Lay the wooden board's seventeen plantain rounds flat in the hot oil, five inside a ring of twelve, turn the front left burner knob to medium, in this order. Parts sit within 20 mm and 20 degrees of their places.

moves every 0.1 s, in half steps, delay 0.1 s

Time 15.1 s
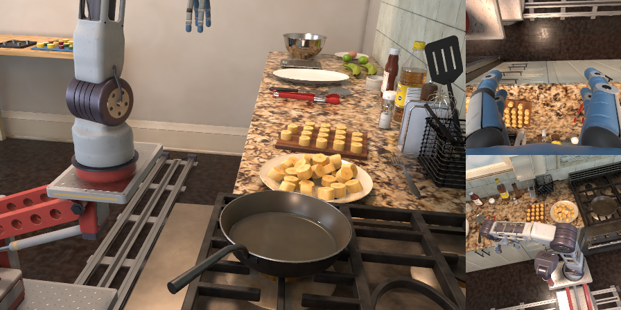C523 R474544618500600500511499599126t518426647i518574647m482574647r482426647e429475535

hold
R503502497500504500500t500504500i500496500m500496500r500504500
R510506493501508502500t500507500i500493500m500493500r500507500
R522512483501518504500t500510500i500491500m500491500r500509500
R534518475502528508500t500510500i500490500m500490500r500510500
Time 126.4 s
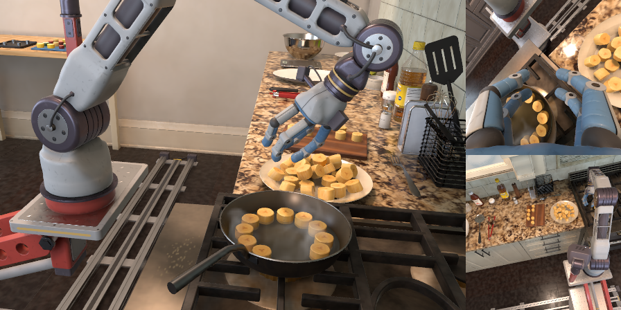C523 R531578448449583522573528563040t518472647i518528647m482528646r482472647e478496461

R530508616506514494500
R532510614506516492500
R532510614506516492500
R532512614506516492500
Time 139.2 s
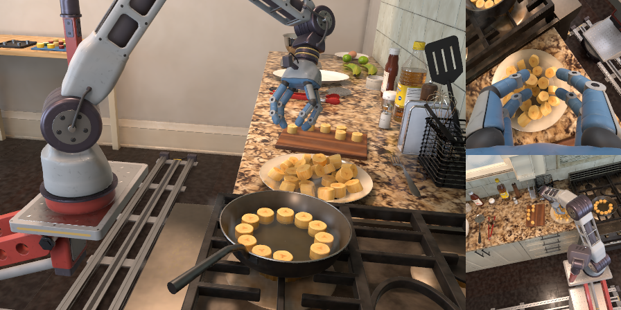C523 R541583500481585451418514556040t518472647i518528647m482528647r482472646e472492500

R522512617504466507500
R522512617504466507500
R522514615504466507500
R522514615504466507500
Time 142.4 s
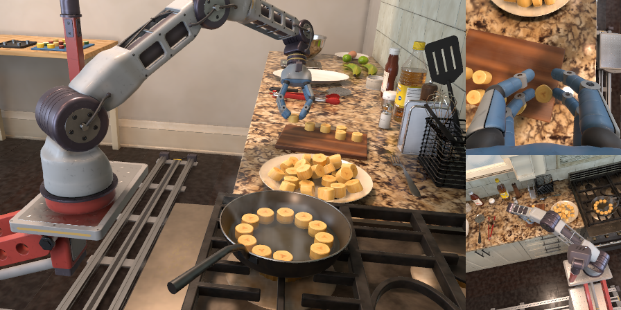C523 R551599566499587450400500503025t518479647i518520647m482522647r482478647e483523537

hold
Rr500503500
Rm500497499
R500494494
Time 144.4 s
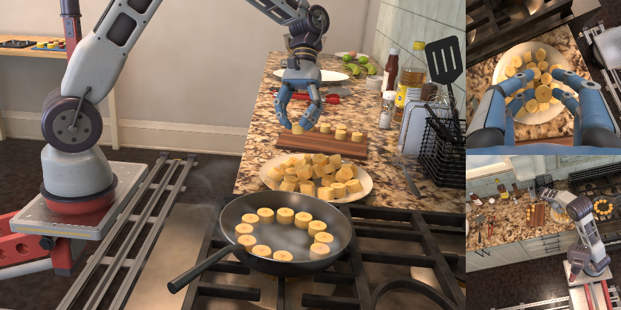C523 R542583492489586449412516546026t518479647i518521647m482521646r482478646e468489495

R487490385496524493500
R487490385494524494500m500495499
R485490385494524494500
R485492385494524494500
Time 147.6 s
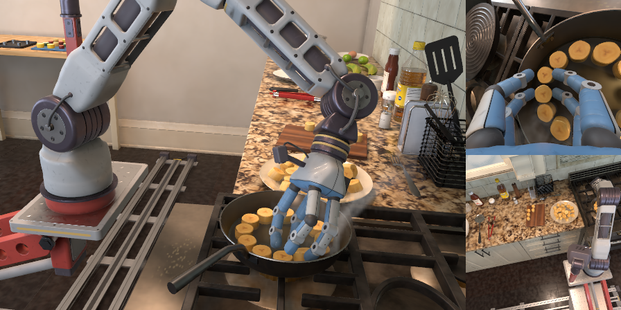C523 R531598391467580449465539585029t518477647i518523647m482521646r482478647e478498453

Rm500503499r500497499
Rm500504501r500497500
Rr500497501
Rm500503502
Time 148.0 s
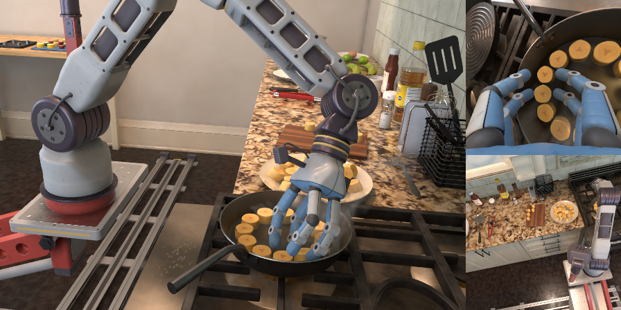C523 R531598391467580450465539585038t518473647i518527647m482525645r482475646e478498453

Rm500502501
Rr500499500
hold
hold
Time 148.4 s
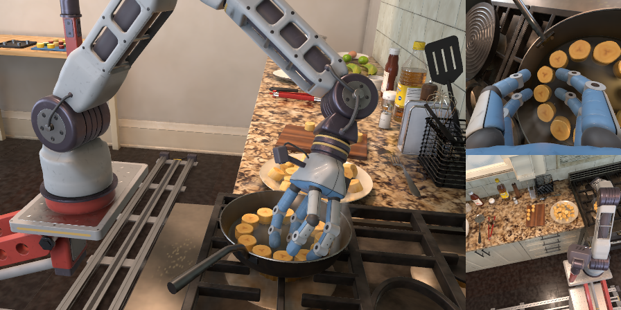C523 R531598391467580450465539585039t518473647i518527647m482527647r482473647e478498453

R500484500
R501464502
R502430506500502500500
R506412513500506500500
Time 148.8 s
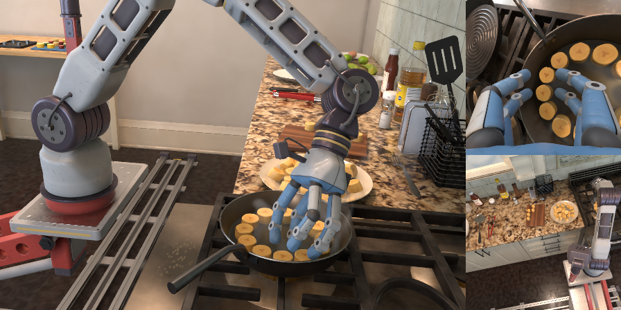C523 R531593391467580449465539585039t518473647i518527647m482527647r482472647e475496454

R513414536503516501500
R521436560505528503500t500499500
R530466581505536503500
R532488588504538501500
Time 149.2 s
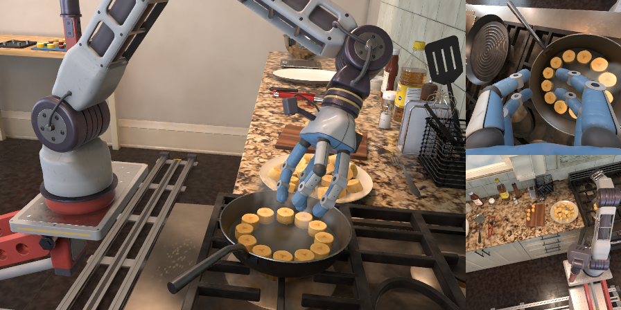C523 R534577400460581456476537590039t518472647i518527647m482527647r482472647e476495458

R533502592507540502500
R531502593507542502500i500501500
R533504592506542500500
R531504591506542500500
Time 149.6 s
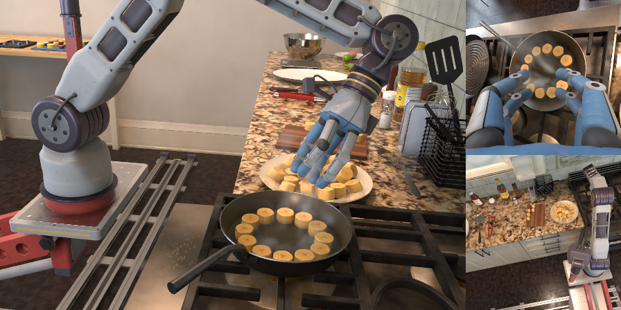C523 R539577417451582470499534594040t518472647i518528647m482527647r482472647e482500460

R531504591506542500500
R532506588508542499500
R530506589508542498500
R530506587508542498500m500501500r500499500
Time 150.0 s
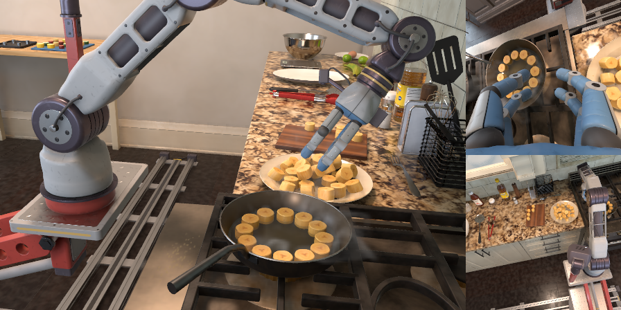C523 R546577438445583491529529591040t518472647i518528647m482528647r482472647e490507463

R532508588506540498500
R531508585505540496500
R529508585505542496500
R529506585507542496500
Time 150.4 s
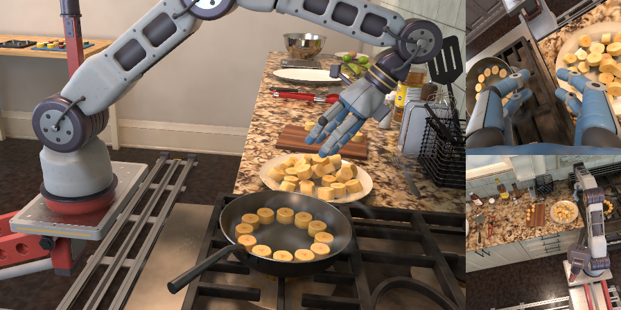C523 R551579454446584507550526582040t518472647i518528647m482528647r482472647e493509465

R530510583507542496500
R530510583505542494500
R530510583505542494500
R528508583505540494500
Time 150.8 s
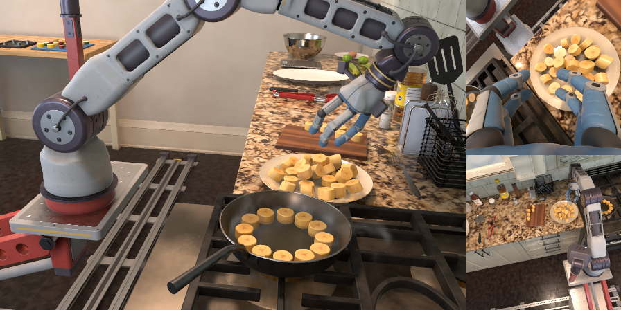C523 R557580472453585525573522565040t518472647i518528647m482528647r482472647e495510468

R528508581505540494500
R528510581504542492500
R527510580504542492500
R528510581502542493500
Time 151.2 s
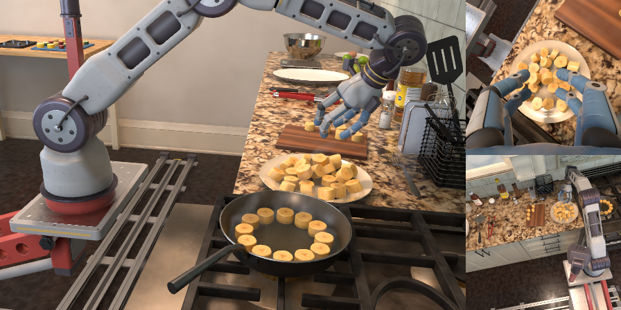C523 R564582491467585540590516539040t518472647i518528647m482528647r482471647e493507473

R528510581502540493500
R528508581502540493500
R528508581500542494500
R528510581499542492500
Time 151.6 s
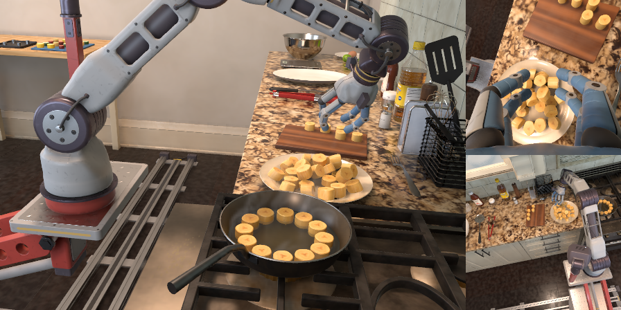C523 R569584506481586548598513517040t518472647i518528647m482528647r482471647e490505477

R528510581499540492500
R528510581499540492500
R528508581499540492500
R526508582499542492500
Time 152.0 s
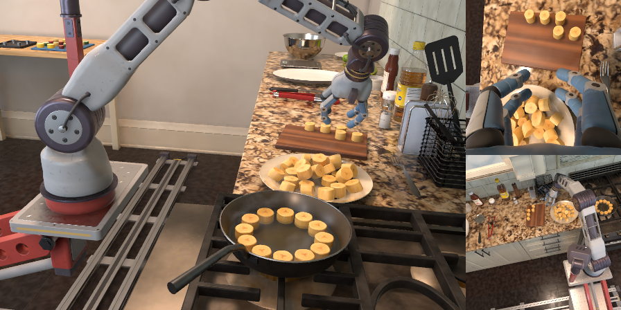C523 R576586525501587550598508485040t518472647i518528647m482528647r482471647e486501486

R528512583498542492500
R530514587498540492500
R531522593498538494500
R531530597496536495500
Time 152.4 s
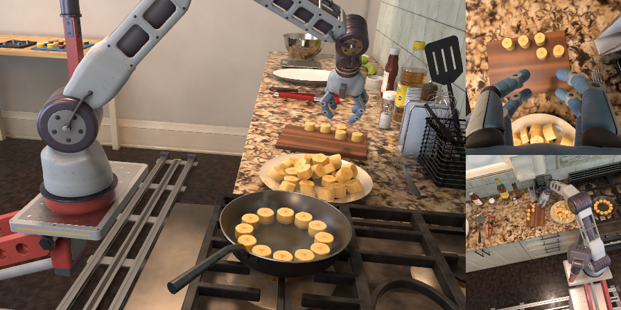C523 R581588540517587547592504460040t518472647i518528647m482528647r482471647e485501493

R529538592496530495500
R525538580498520494500
R519534553499512498500
R511524534
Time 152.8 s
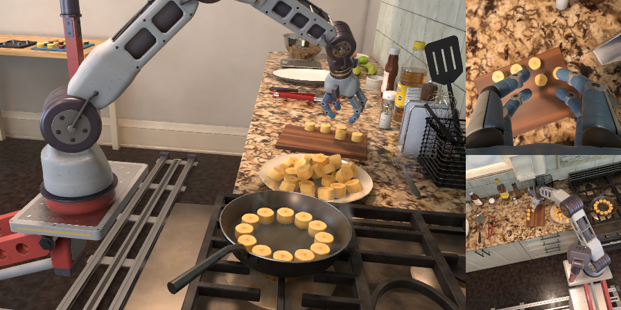C523 R588596560529587541581500442040t518472647i518528647m482528647r482471647e488507505

R504514513
hold
hold
R500510500
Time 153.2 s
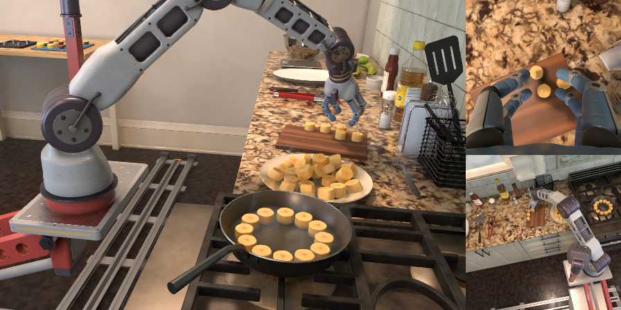C523 R589598563529587540580500440040t518472647i518528647m482528647r482471647e489508506

R502522499
R503538501
R503544501t500502500i500498500m500498500r500502500
R501538502t500506500i500495500m500495500r500505500
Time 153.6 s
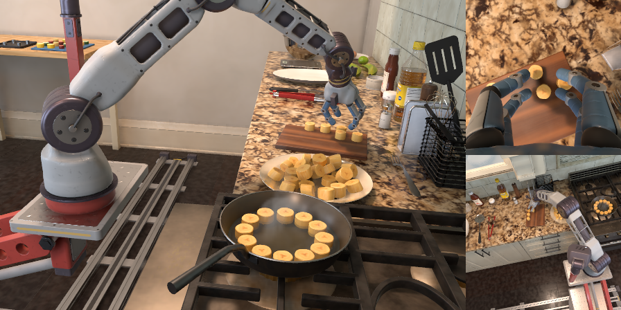C523 R589602563529587540580500440040t518472647i518528647m482528647r482471647e490510507

R500526500i500495500m500495500
R500512500t500505500i500495500m500495500r500505500
Rt500503499i500496499m500496499r500504499
Rt500507498i500490497m500489497r500510497
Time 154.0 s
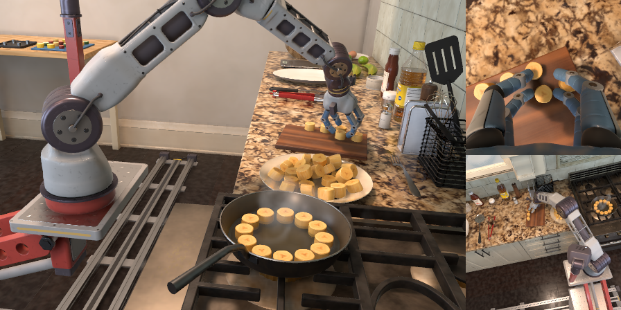C523 R589608563529587540580500440029t518478647i518523647m482523647r482476647e492512507

R500496500t500501500i500499500m500499500r500501500
R500482500t500498501m500499501r500501501
R500464500
R500452500m500498500r500502500
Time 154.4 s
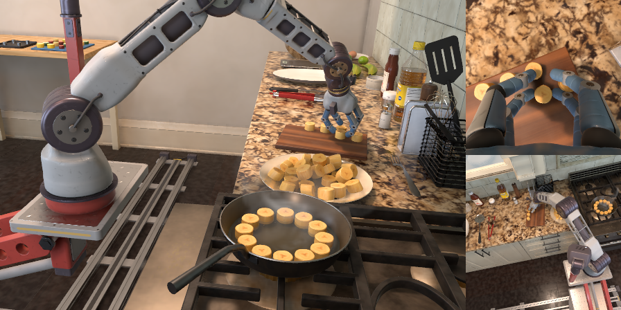C523 R589606563530587540580500440024t518480647i518520646m482522647r482477647e491511507

R500456500r500503500
R500472500m500498499
R500488500r500503499
Rm500497499r500503499
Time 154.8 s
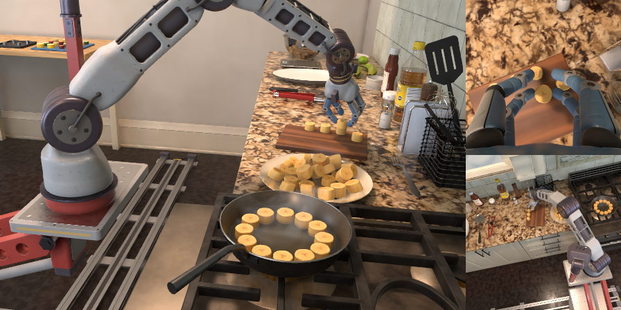C523 R589598563530587540580500440026t518479647i518521646m482522647r482478647e489509506

Rm500497499
Rr500503499
R498494494
R495484485
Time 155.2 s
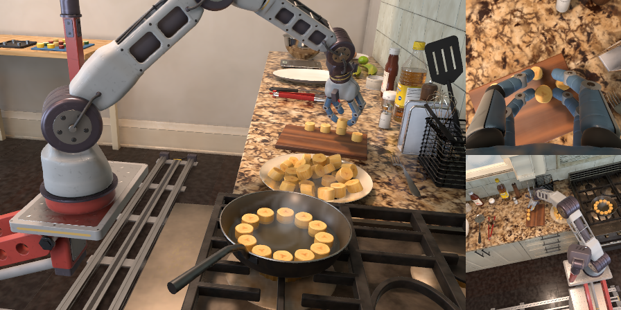C523 R589598563529587540580500440026t518479647i518521646m482522647r482478647e489509506

R488470462m500496499
R478456438500504500500r500504499
R470450413500506500500m500496498
R465458402500508500500
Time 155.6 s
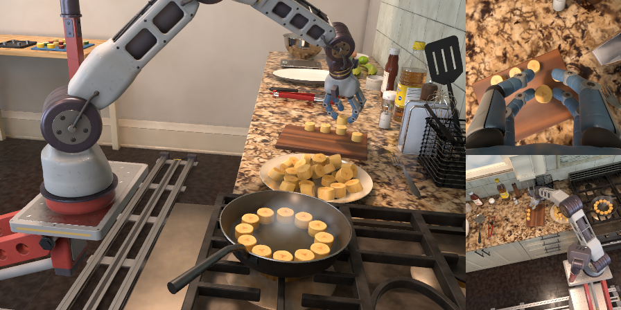C523 R587593556530587540580500440026t518479647i518521646m482522647r482478647e486504502

R464472394500510500500r500504498
R462480392500510500500m500496499
R464486392498510501500
R464488392498512501500m500495499r500504499
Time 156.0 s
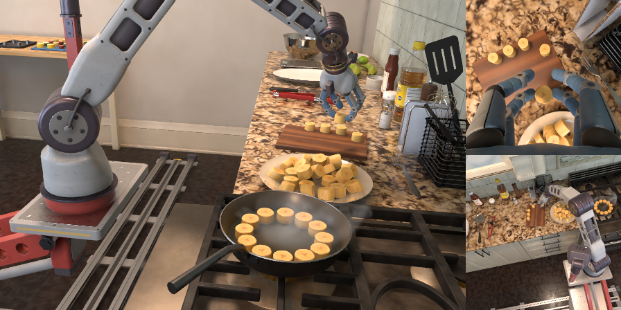C523 R579586532533586538575500434026t518479647i518521646m482522646r482478646e473492490

R464488392498512501500
R461488391501512502500
R461488391501512502500
R461490391500512500500r500505499
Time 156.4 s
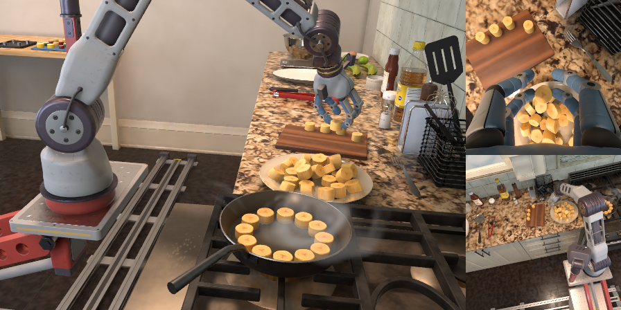C523 R572584510536586535569500428026t518479647i518521646m482522646r482478646e465486481

R464488392498512501500
R464488392498512501500m500495500
R464488392499512503500
R462490392500512500500m500494499
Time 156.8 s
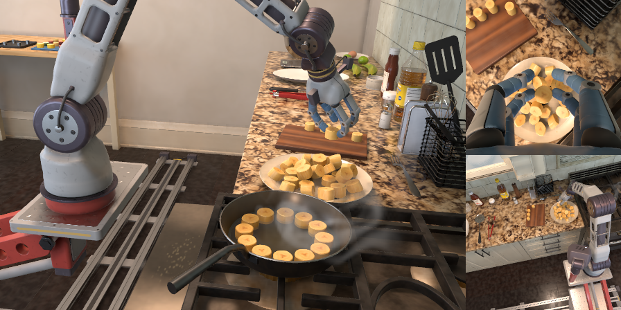C523 R565581488539586532563500423026t518479647i518521646m482522647r482478646e457482474

R464492392500512500500
R461492391498512501500
R463494390499512503500
R461496391498512501500r500506499
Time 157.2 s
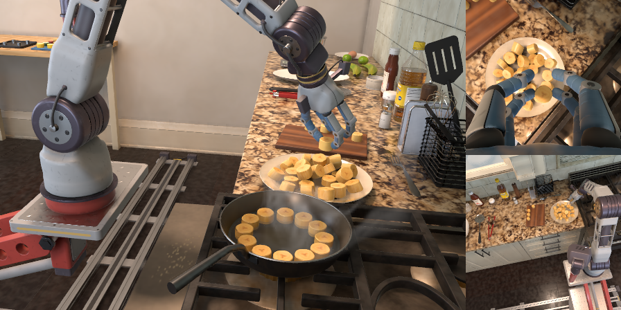C523 R557579465542586528557500418026t518479647i518521646m482521647r482478647e451480468

R464500392500510500500
R462498392500512500500m500494498
R463500390498512501500
R461500391498512501500
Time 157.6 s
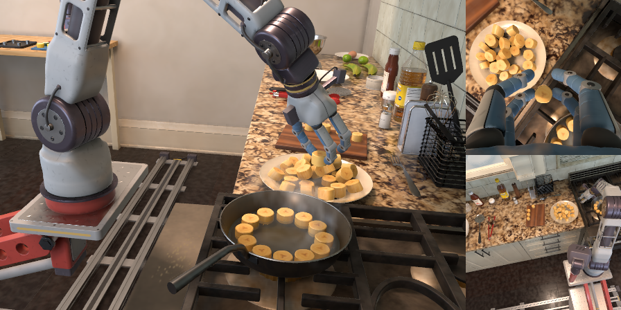C523 R551579446544586526551500414026t518479647i518521646m482521647r482478647e448480464

R464504392498512501500
R464504392501512502500m500494498
R466512400501510502500
R470526411500508500500r500507498
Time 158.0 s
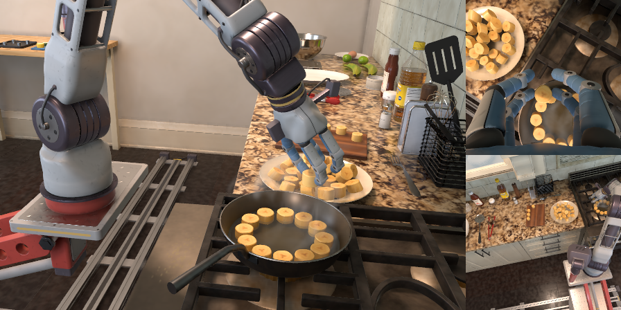C523 R543580421545586522543500410026t518479647i518521646m482521647r482478647e447481455

R478532438
R488530462
R495520483498502501500
hold
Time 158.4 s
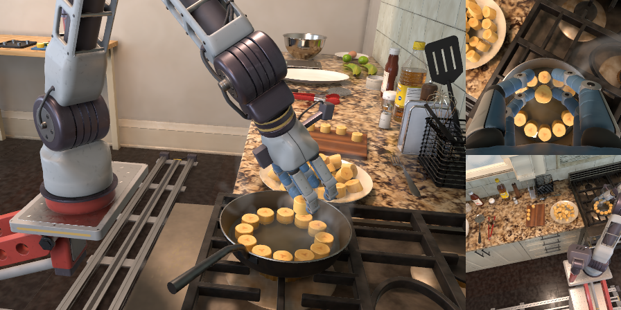C523 R539585409546586521540500409026t518479647i518521646m482521647r482478647e449484449

R497502499
hold
Rr500507498
hold
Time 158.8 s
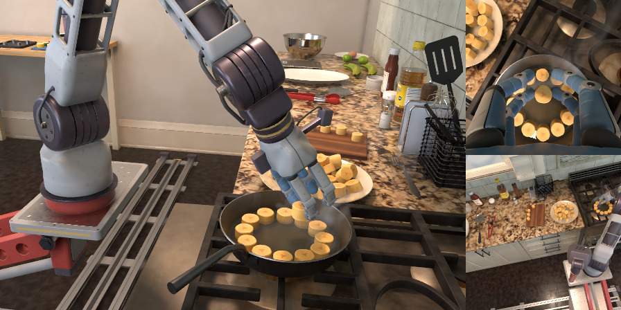C523 R538586409546587520540500408026t518479647i518521646m482521647r482478647e449484449

R500502500
R501516502
R501532502
R503550501r500508498
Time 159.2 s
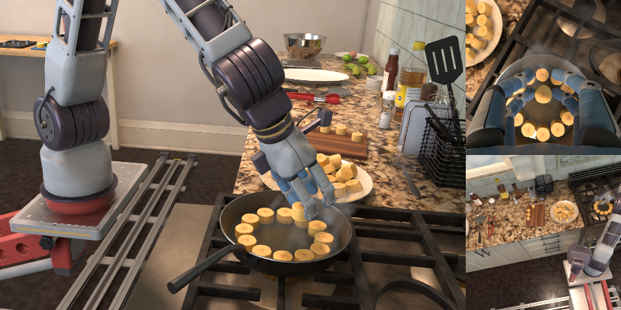C523 R538588409546587520540500408026t518479647i518521646m482521647r482479647e450484448

R501556502
R500548500
R500528500t500498500i500502500m500494498r500506498
R500514500t500495500i500505500m500498498r500502498
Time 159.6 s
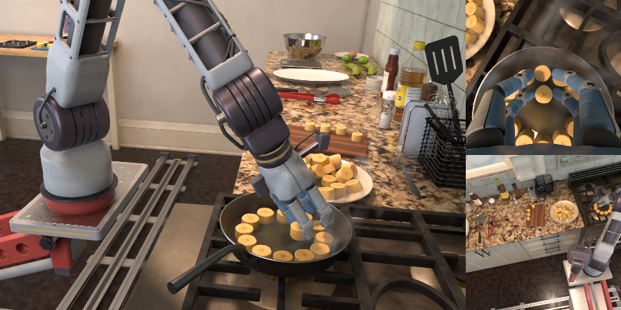C523 R539598409546587520540500408026t518479647i518521646m482522647r482479647e453487445

Ri500505500m500499498r500500498
Rm500500498r500499499
Rm500500499r500499499
Rm500501500r500498500
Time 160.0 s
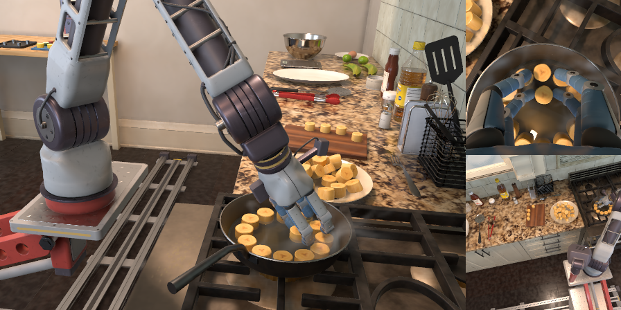C523 R539599409546587520540500408036t518474647i518526647m482523645r482478645e454487445

Rm500502500r500498500
Rm500502501r500497501
Rm500503501
Rr500498501
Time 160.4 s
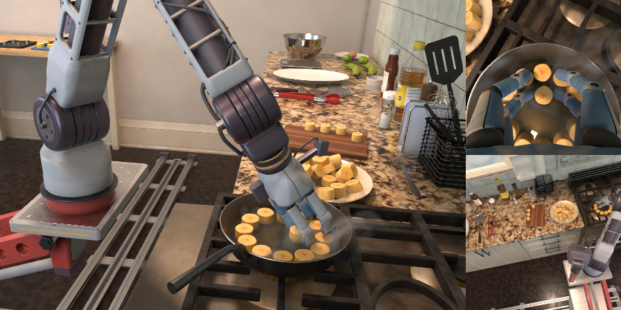C523 R539599409546587520540500408036t518474647i518526646m482524645r482475646e454487445

Rm500501501
hold
hold
R502482499
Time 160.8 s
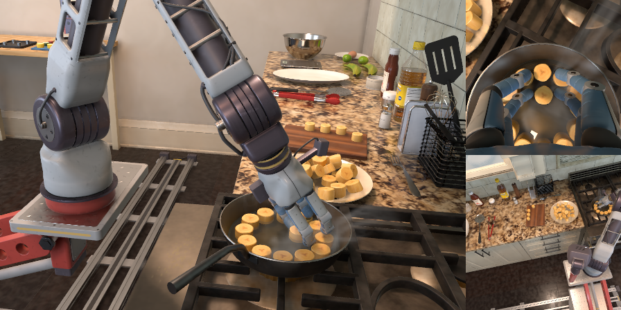C523 R539599409546587520540500408036t518474647i518526646m482526646r482474646e454487445

R502462499t500499500i500501500m500501500r500499500
R501430502
R503410510500498500500t500498500i500501500r500498500
R515408533500496500500t500499500m500501500
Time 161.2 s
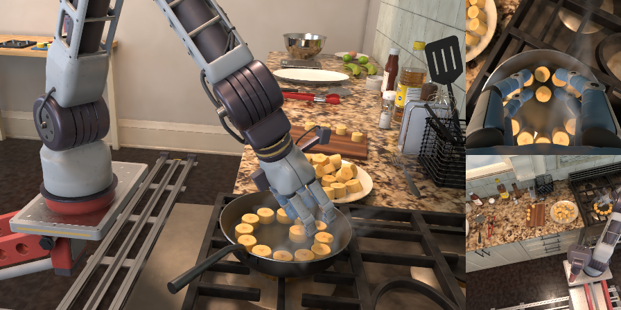C523 R539589409546587520540500408038t518473647i518527647m482527647r482473646e449483450

R527428559500494500500
R539460584500494500500
R544484599500492500500i500501500m500501500
R549500608500490500500
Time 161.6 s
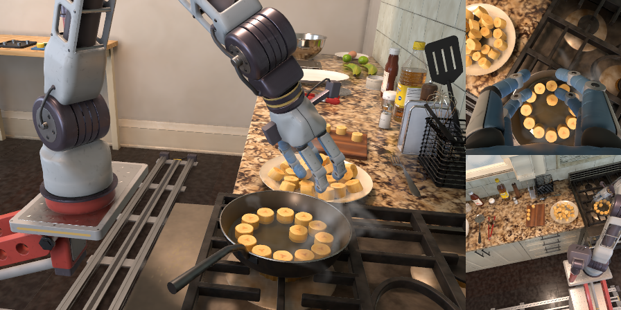C523 R544577422545587521543499410039t518472647i518527647m482527647r482472646e447481458

R547502609502490499500
R547504609502490499500
R547504609500490500500t500499500
R547506609500490500500
